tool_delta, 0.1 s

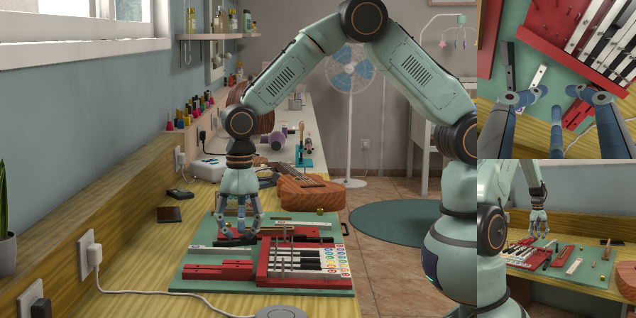R 1 441 1372, 0 100 -2, -9 -2 -100, 34, tips 0 -25 147, 21 12 146, -22 12 147. Base. Camera 521, 0 20 98, 100 1 0

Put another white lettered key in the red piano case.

R453477510501499500499i499500500m500500500 B500500500
